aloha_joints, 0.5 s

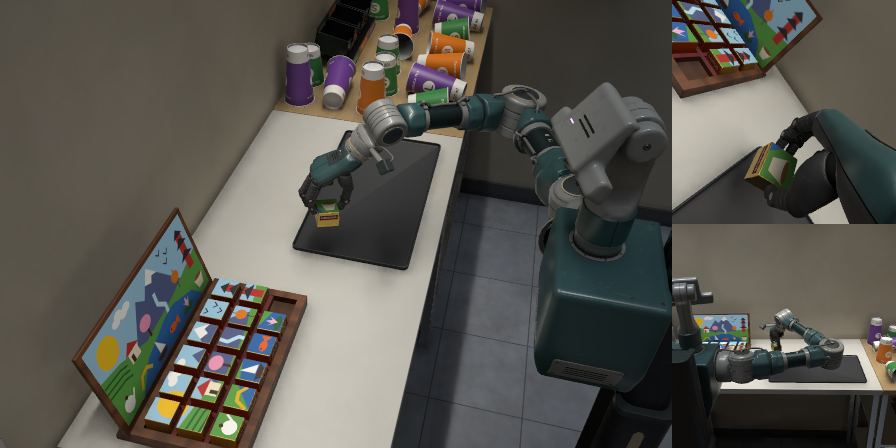R joints 80 73 -72 114 76 -61 18, 537 -245 120, 8 -3 -100, 91 42 6, 42, tips 15 18 124, 24 75 125, 7 75 125, -10 42 56, -22 41 51. Torso joints 634. Base. Camera 236 817 1032, 19 -73 -66, -97 -26 0
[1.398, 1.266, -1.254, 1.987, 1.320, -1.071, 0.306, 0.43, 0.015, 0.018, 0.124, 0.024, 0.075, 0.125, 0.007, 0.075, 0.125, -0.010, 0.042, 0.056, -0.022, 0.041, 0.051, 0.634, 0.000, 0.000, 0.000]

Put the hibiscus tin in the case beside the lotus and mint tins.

[1.430, 0.845, -1.306, 1.679, 1.797, -1.068, -0.593, 0.28, 0.015, 0.029, 0.122, 0.023, 0.068, 0.124, 0.006, 0.069, 0.124, -0.010, 0.042, 0.057, -0.021, 0.041, 0.052, 0.632, 0.000, 0.000, 0.000]
